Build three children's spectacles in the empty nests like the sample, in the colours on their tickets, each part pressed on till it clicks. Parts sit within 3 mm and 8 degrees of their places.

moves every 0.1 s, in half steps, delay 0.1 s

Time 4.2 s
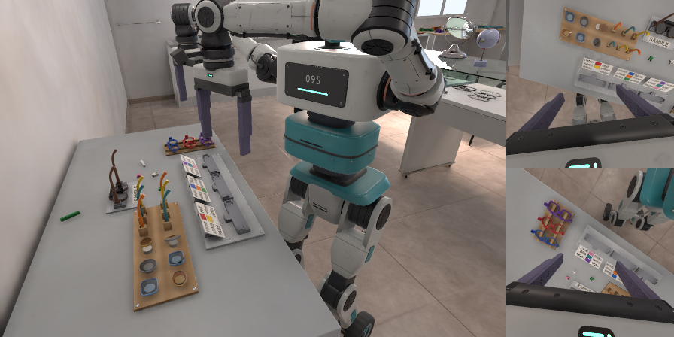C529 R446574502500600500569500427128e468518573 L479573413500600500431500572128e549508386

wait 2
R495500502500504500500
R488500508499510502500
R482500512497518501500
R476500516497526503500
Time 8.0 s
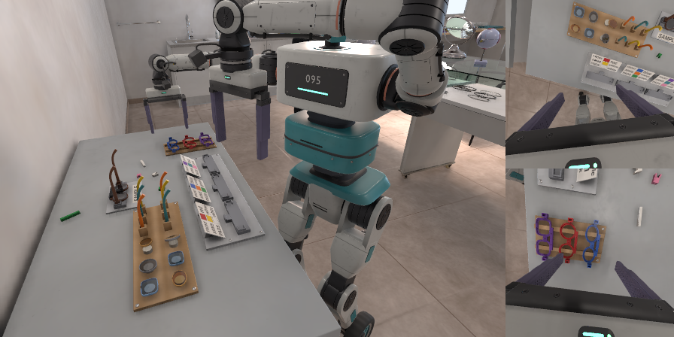C529 R407616549500600500405500467122e473552585 L490573407499600500430500572128e557508379

R500532500502500501460 L586502452501488498500e587500459
R500518500501500503464 L589502451501488498500e587506464
R500506500499500502500 L587502450499488497500e590510467
L587504450499486497500e591514471
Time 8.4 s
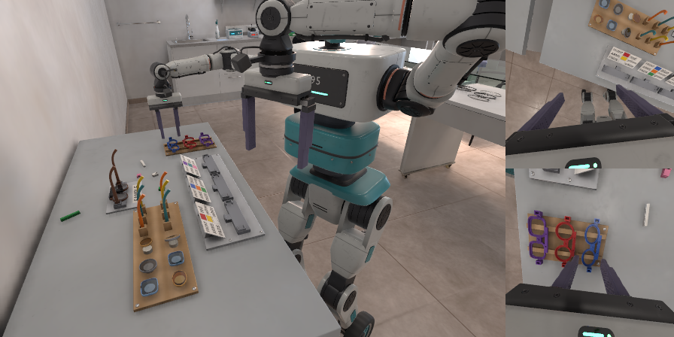C529 R407622549499600500405500467053e473552586 L509573396499600500424499565128e577508370

L587504450501484498500e592518478
L587506450501484498500e592524483
R500498500 L589510451499484497500e591530487
L586514452499484497500e589536490
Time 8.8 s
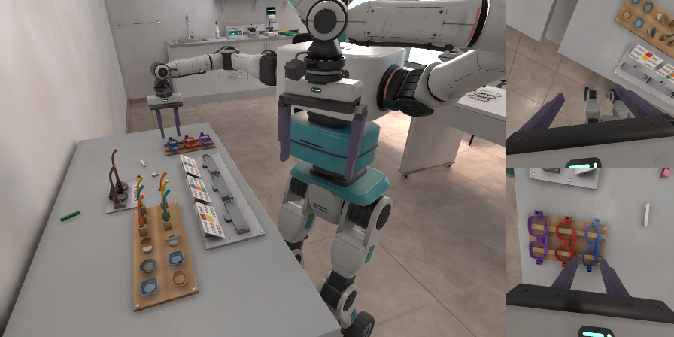C529 R407622549499600500405499467053e473552586 L529575385499600500417499555128e599512364

L586514452499486497500e589542497
L587514450501488498500e586550502
L587514450501488498500e584554508
L586514452499490497500
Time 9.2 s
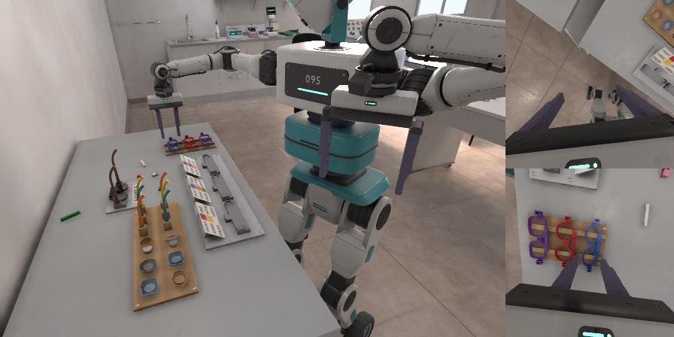C529 R407622549499600500405499467053e473552586 L548578374499600501411499546128e619522363

L584512451498492499500
L578512455498494499500
L567510461
L539506475
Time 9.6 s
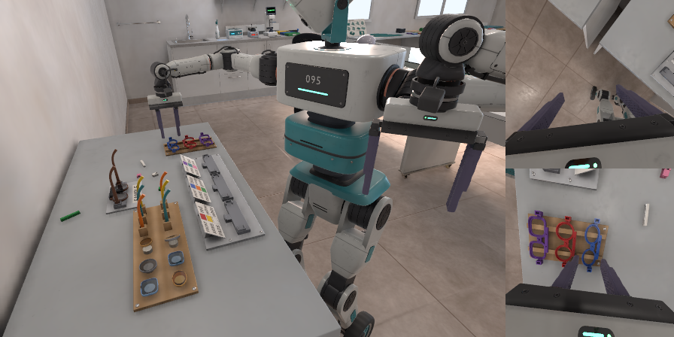C529 R407622549499600500405499467053e473552586 L566581364499600500409499541128e636536367

L512502492499500497500
hold
hold
R501514498
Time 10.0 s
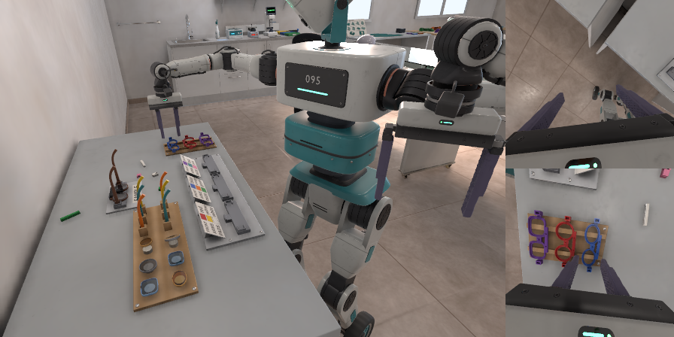C529 R407622549499600500405499467053e473552586 L569581362500600500409500541128e639540368

R501528498
R501532498
R500526500
R500516500
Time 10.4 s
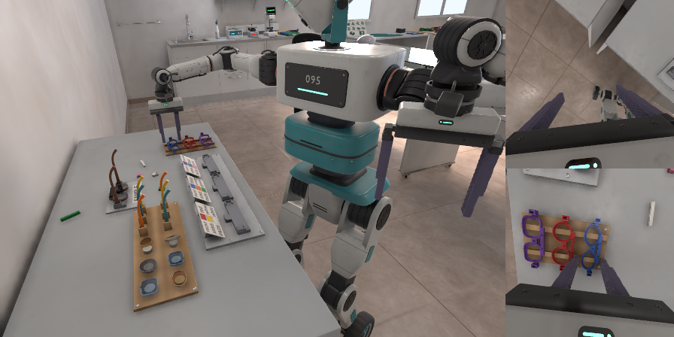C529 R407628549500600500405500468053e473552585 L569581362500600500409500541128e639540368

hold
hold
R500498500500500500490
hold
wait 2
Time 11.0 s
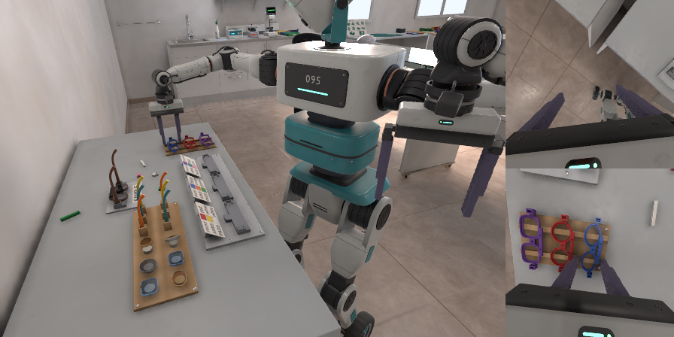C529 R407628549500600500405500467047e473552585 L569581362500600500409500541128e639540368

hold
hold
R501482498
R505464493
R512466481
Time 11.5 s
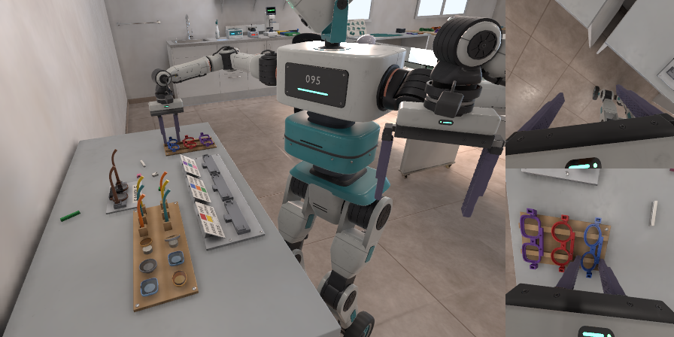C529 R407626548499600500405499467044e473552586 L569581362500600500409500541128e639540368

R520474467
R533474444501498498500e497506497
R546474424501496498500
R552480414500494500500
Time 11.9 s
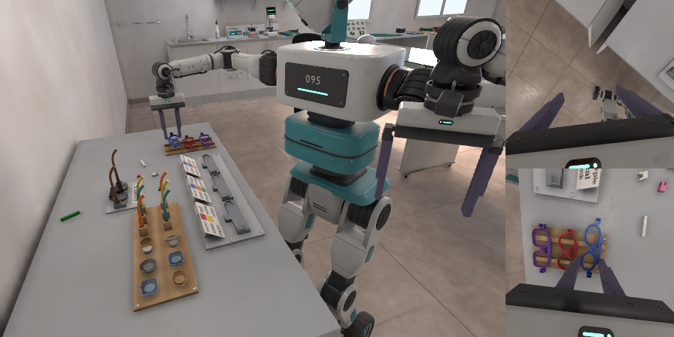C529 R412620541500600500406500467044e473552585 L569581362500600500409500541128e639540368

R555488413499492497500
R555494413499492497500
R555498413499494497500
R555498413498494499500
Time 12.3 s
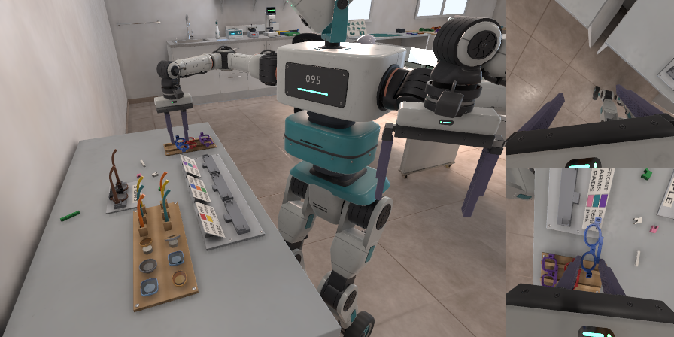C529 R425617519500600501408500461044e466551581 L569581362500600500409500541128e639540368

R555500413498494499500
R552500420
R543500431
R525500461
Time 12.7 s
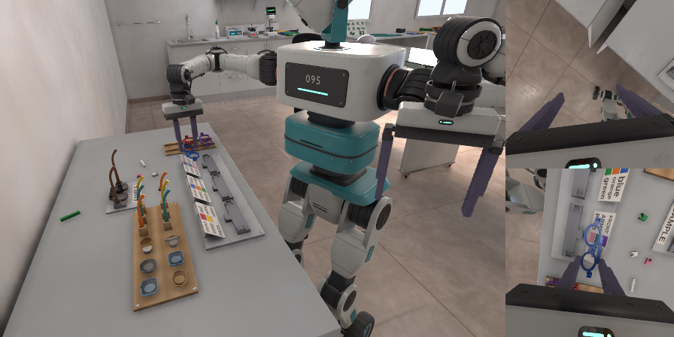C529 R436617503500600500409500459044e458550574 L569581362500600500409500541128e639540368

R507500488
L500498500
R500500500500498500500
R500500500
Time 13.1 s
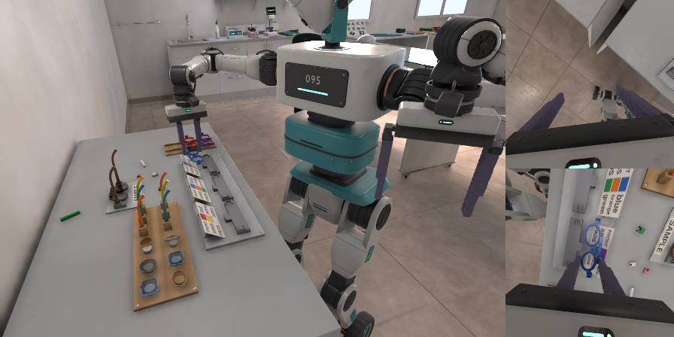C529 R439616497500600500409500459044e455550571 L569581362500600500409500541128e639540368

B500500499
B500500489
B500500472
R499500502 L497500501 B500500455
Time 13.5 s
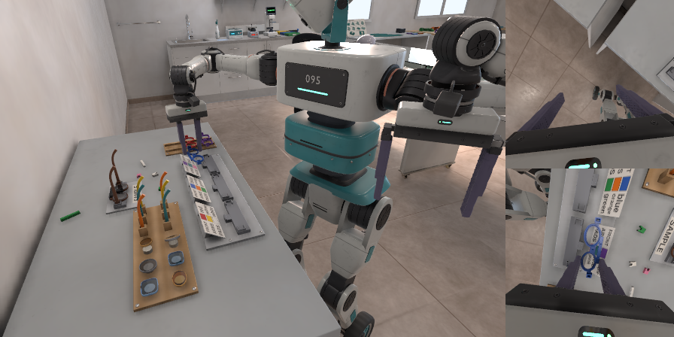C529 R439616499500600500409500459044e456550572 L568581362500600500409500542128e638540367

R498500504 B500500447
B500500449
B500500459
B500500476
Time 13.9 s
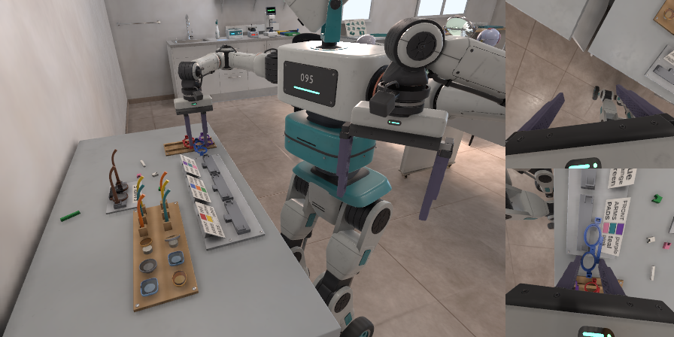C529 R443616518500600500404500473044e471550587 L549581363500600500417500555128e619539357

R501500498
R502500496 L503500499
hold
hold
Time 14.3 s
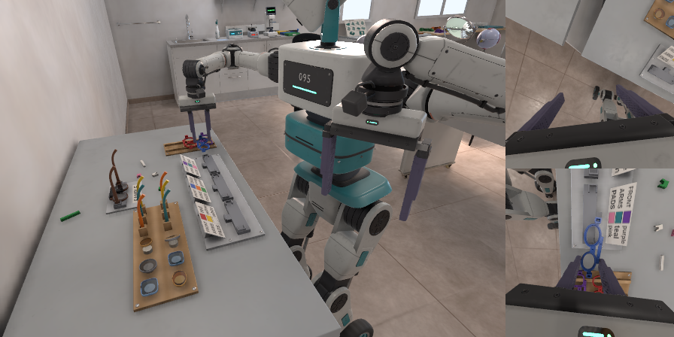C529 R444616522500600500403500477044e475550591 L544581363500600500419500559128e614540355

hold
R508500477
R519500451
R525502430500498500500
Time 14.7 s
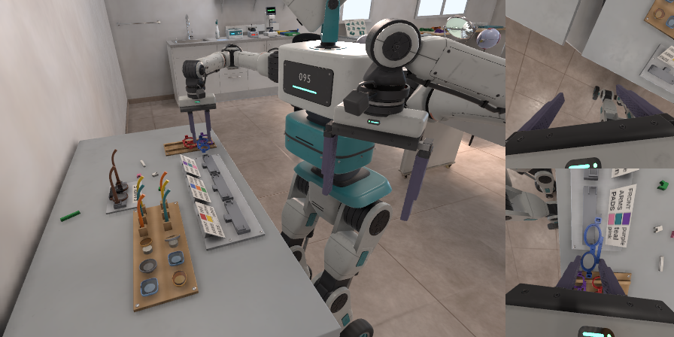C529 R445616520500600500403500477044e473550590 L544581363500600500419500559128e614540355

R530502419500496500500
R533502414500494500500
R533502412498492499500
R534508410498492499500e442498416
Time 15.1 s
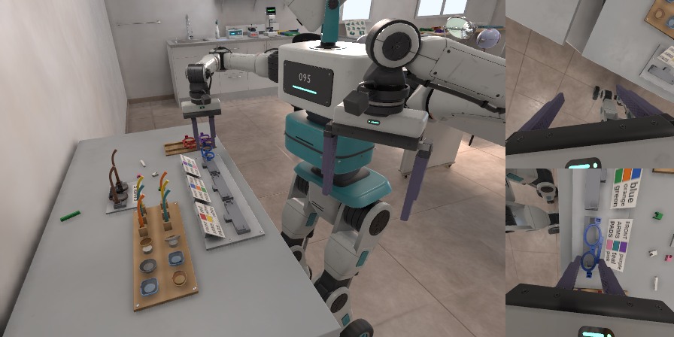C529 R451617503500600501403500474044e460551577 L544581363500600500419500559128e614540355

R532514411498494499500
R532516411498494499500
R533518414498494499500
R528518425
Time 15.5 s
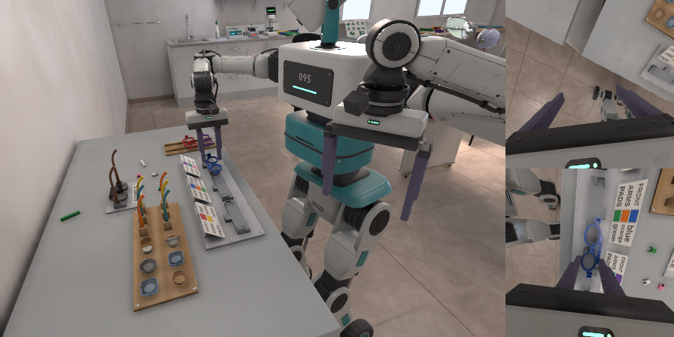C529 R459619483500600500405500469044e449552557 L544581363500600500419500559128e614540355

R525516437500498500500
R519512450
R515508461
R508504477
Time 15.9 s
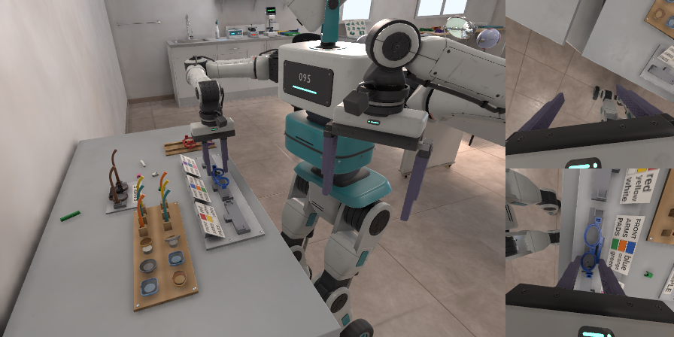C529 R464623469500600501406500467044e444554540 L544581363500600500419500559128e614540355

hold
hold
hold
R498506499
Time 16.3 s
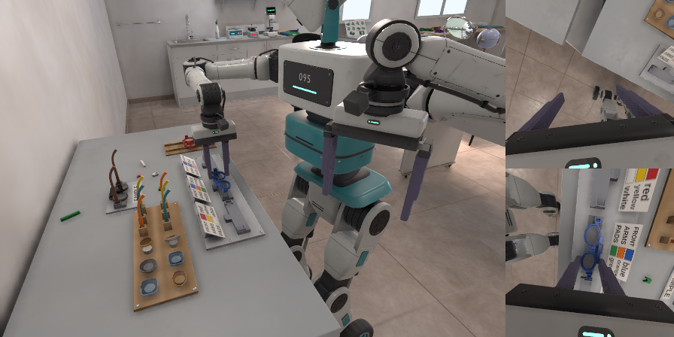C529 R465624466500600501406500467044e444554537 L544581363500600500419500559128e614540355

R498514499498500499500
R497518501
R497516501
R500514500
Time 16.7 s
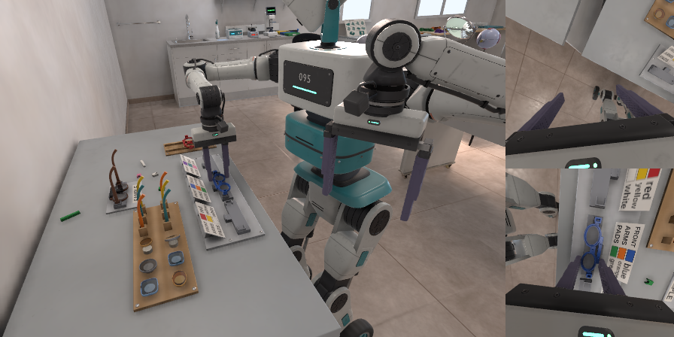C529 R465627466500600500405500467044e444556538 L544581363500600500419500559128e614540355

R500510500
R500506500
hold
hold
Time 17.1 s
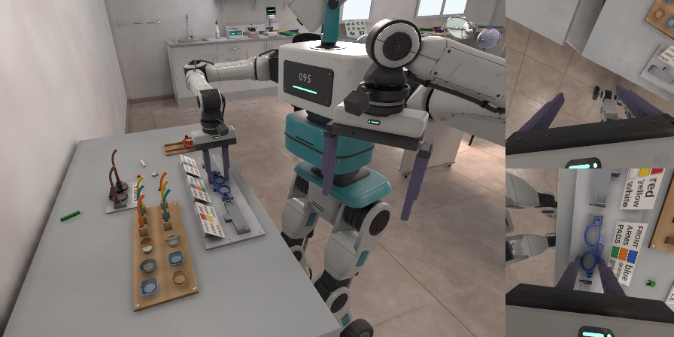C529 R465628466500600500405500467044e444557538 L544581363500600500419500559128e614540355

R500502500500500500510
hold
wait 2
R498488504
R498468510e501478509
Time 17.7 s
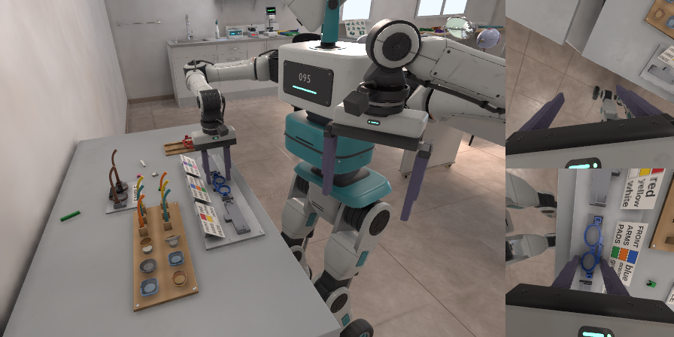C529 R465628466500600500405500467054e444557538 L544581363500600500419500559128e614540355

R496462520
R491472531
R485484550500500500503
R478494576
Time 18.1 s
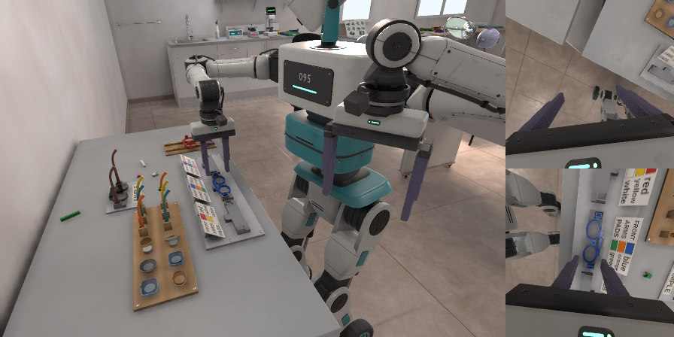C529 R464622470500600499406500467054e445553543 L544581363500600500419500559128e614540355

R476498592
R473498597
R474498596
R474500596
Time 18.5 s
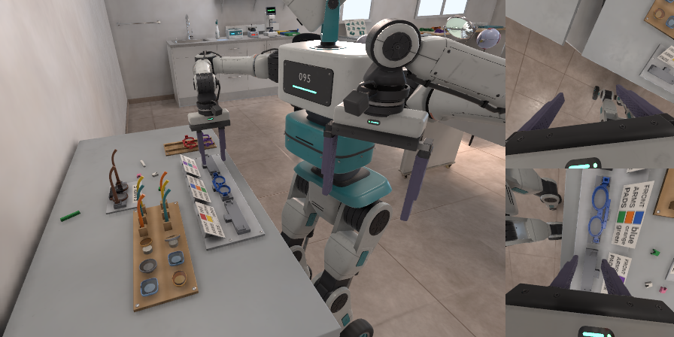C529 R458621489500600499406500467057e452552565 L544581363500600500419500559128e614540355

R474500596
R474500596
R473500597502500501500
R473500597
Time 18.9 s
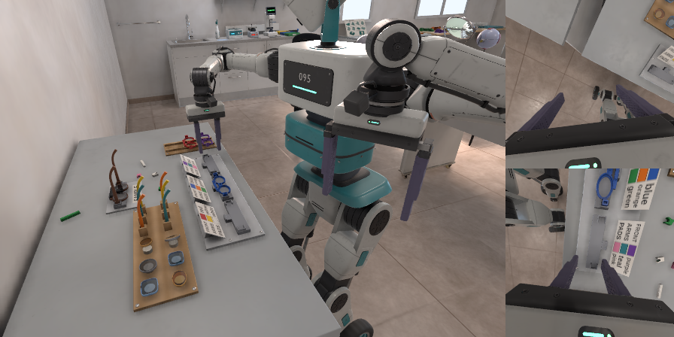C529 R453621510500600499406500467057e467551585 L544581363500600500419500559128e614540355

R474502596
R472504595e570498545
R472502595e567500537
R474502596e564500529
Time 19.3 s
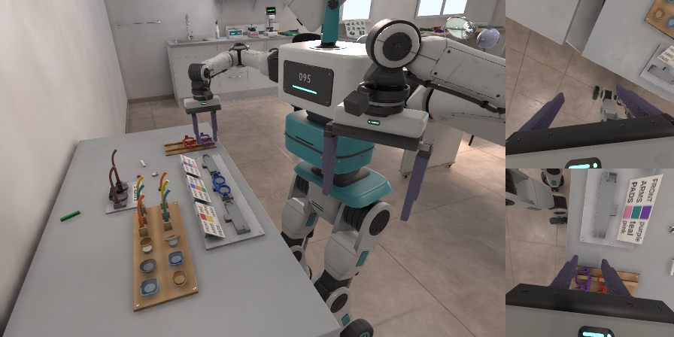C529 R446621535500600499406500467057e489550599 L544581363500600500419500559128e614540355

R475502589e553498523
R478502577e541500516
R483502565
R487500551
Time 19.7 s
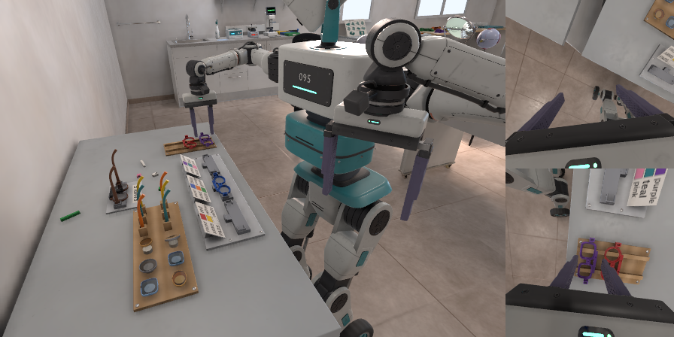C529 R441621553500600499406500467057e499550603 L544581363500600500419500559128e614540355

R490500533
R496500514
R498500504
hold
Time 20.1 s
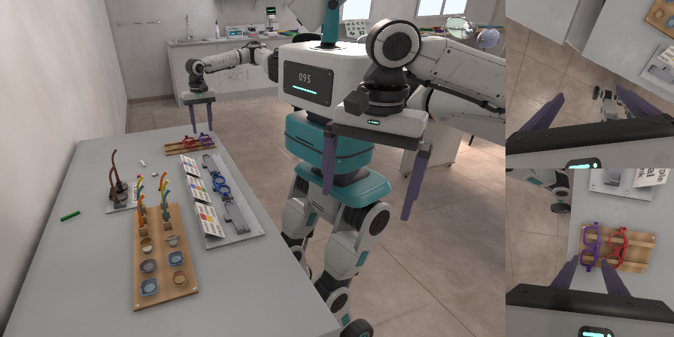C529 R440621559500600499406500467057e501550603 L544581363500600500419500559128e614540355

hold
R503514499
R504528500
R504530502502500501500
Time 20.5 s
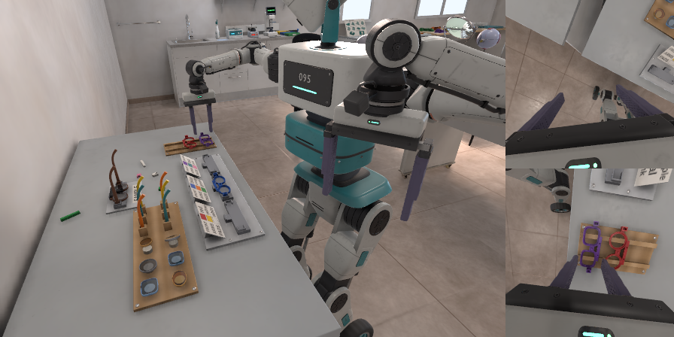C529 R440625559500600500406500467057e500549603 L544581363500600500419500559128e614540355

R502526501
R500514500
hold
R500500500
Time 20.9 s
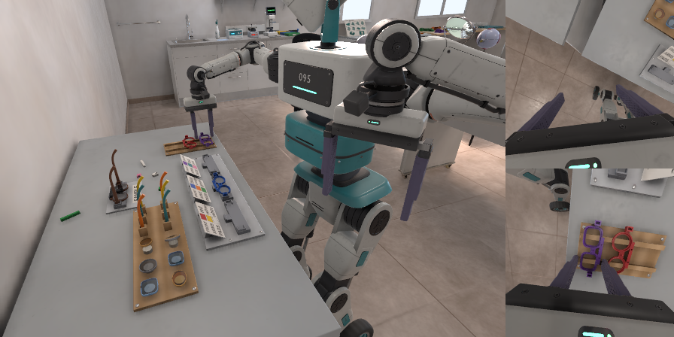C529 R440628559500600500406500467057e500549603 L544581363500600500419500559128e614540355

R500500500500500500490
hold
hold
hold
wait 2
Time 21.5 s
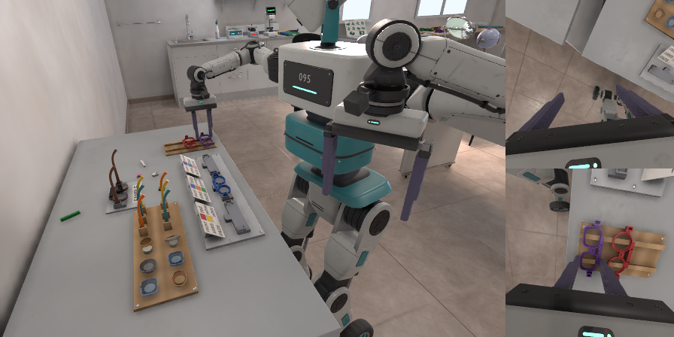C529 R440628559500600500406500467048e500549603 L544581363500600500419500559128e614540355

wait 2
R500482496
R501464492
R504468480
R508480462
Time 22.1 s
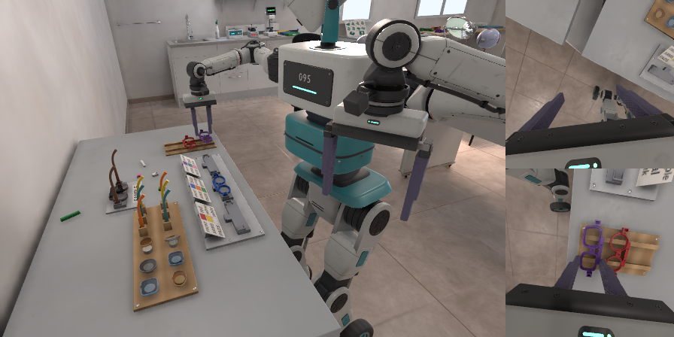C529 R440623558500600500405500467048e500549603 L544581363500600500419500559128e614540355

R512488431e463508491
R519492406e447510482
R522494394
R524496393
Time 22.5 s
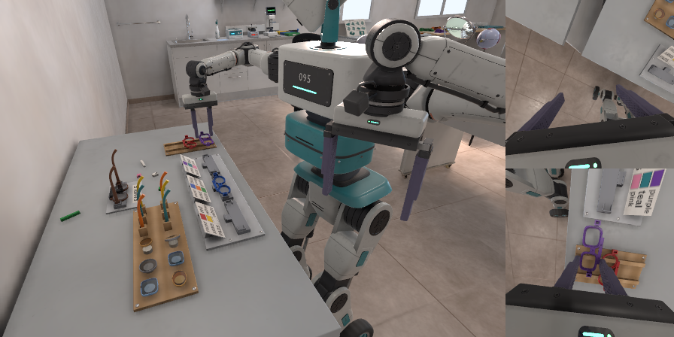C529 R443621541500600501406500467048e492550601 L544581363500600500419500559128e614540355

R524502393
R522508394
R519512404
R518510416
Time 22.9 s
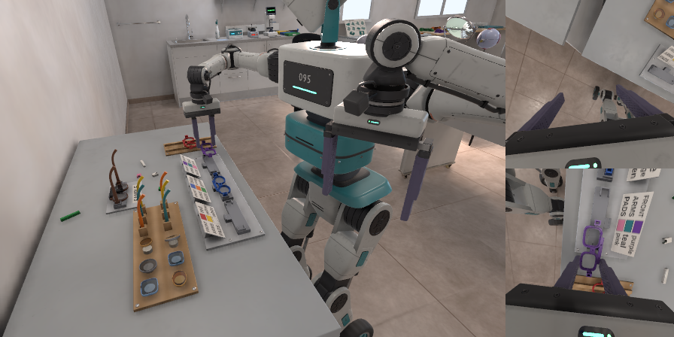C529 R448621518500600501406500467048e474551590 L544581363500600500419500559128e614540355

R514508432
R511506450e464498463
R506502472
R501500492
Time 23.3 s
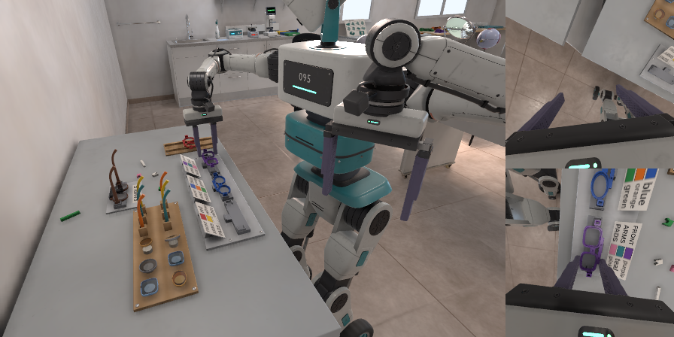C529 R451623504500600501406500467048e462552579 L544581363500600500419500559128e614540355

R500500500498500499500
hold
R500502500
R502508501
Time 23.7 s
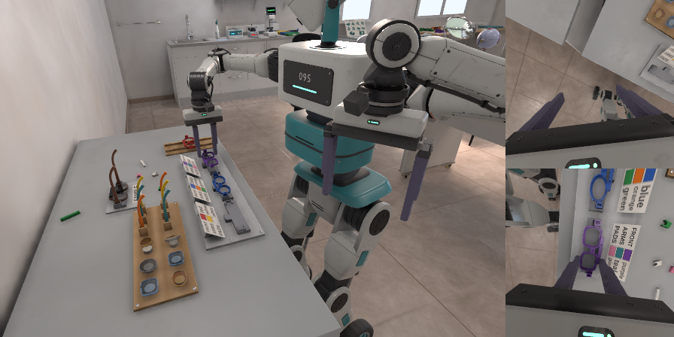C529 R451623504500600500405500467048e461552578 L544581363500600500419500559128e614539355

R501514503
R500516500
R500516500
R500514500
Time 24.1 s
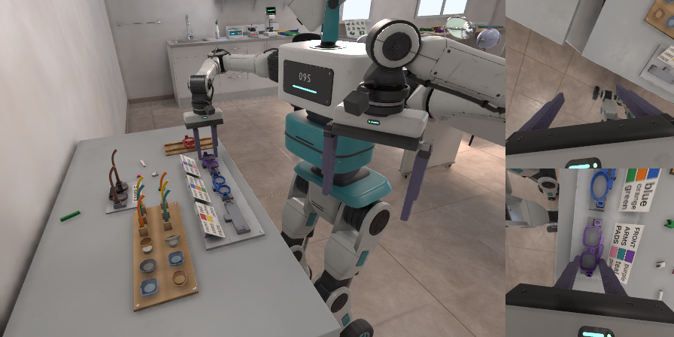C529 R451626504500600500406500467048e461553578 L544581363500600500419500559128e614539355

R500510500
hold
hold
R500502500500500500510
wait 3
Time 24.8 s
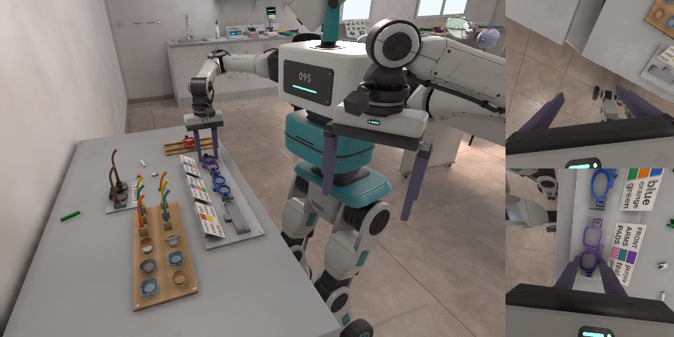C529 R451627504500600500405500467048e461553578 L544581363500600500419500559128e614540355

hold
hold
R498490504
R494468508
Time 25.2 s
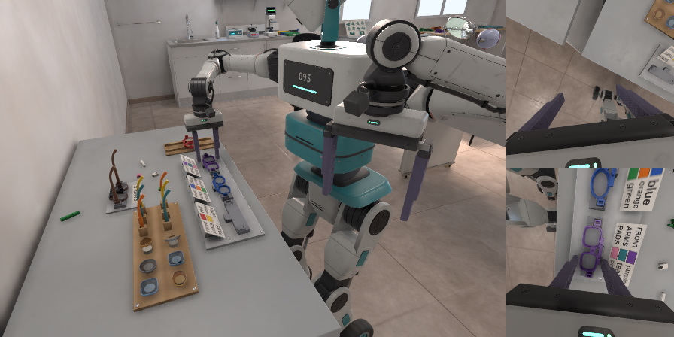C529 R451628504500600500405500467058e461553578 L544581363500600500419500559128e614540355

R491462516
R486474529
R473486547500500500503
R458494573
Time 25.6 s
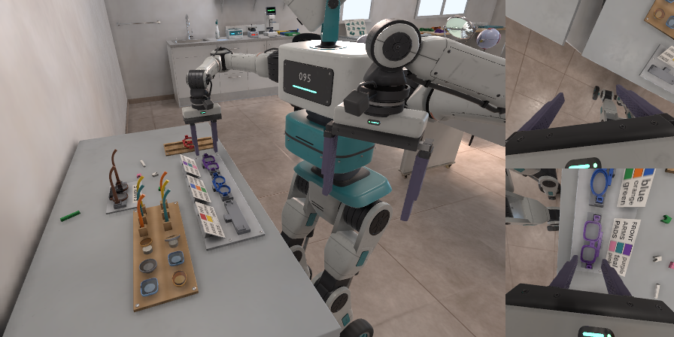C529 R450621508500600500406500467058e464552582 L544581363500600500419500559128e614539355

R450498592
R448498595
R446500595
R446502595
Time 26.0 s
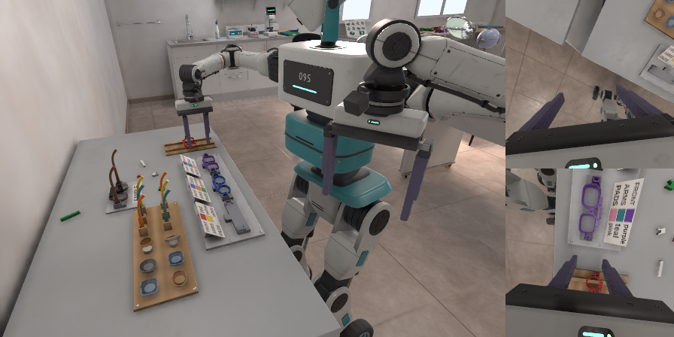C529 R438620529500600499405500467061e479550594 L544581363500600500419500559128e614540355

R451504590e532502522
R455504581e522504516
R461504566e513502510
R469504552e508500506
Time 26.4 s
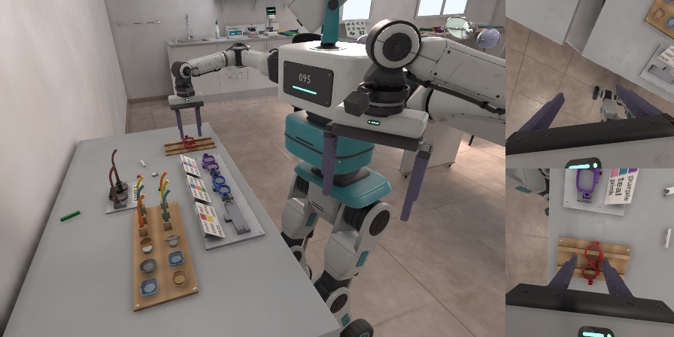C529 R428621546500600499405500467061e484550597 L544581363500600500419500559128e614540355

R481502533
R492500514
hold
R500500500
